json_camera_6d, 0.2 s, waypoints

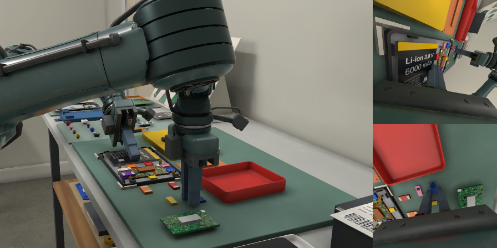R 8 127 767, -2 97 25, 42 23 -88, 16. L -115 66 957, 36 72 -60, 23 -69 -69, 0. Base. Camera 341, 2 -97 -25
{"right": {"position": [0.008, 0.127, 0.767], "rotation": [0.908, -0.087, 0.410, 0.419, 0.235, -0.877], "gripper": 0.016}, "left": {"position": [-0.115, 0.066, 0.957], "rotation": [0.904, -0.116, 0.411, 0.225, -0.687, -0.690], "gripper": 0.000}, "base": [0.000, 0.000, 0.000]}

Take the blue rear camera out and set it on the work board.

{"right": {"position": [0.009, 0.129, 0.768], "rotation": [0.908, -0.083, 0.411, 0.418, 0.236, -0.877], "gripper": 0.000}, "left": {"position": [-0.119, 0.088, 0.961], "rotation": [0.909, -0.091, 0.407, 0.253, -0.657, -0.711], "gripper": 0.000}, "base": [0.000, 0.000, 0.000]}
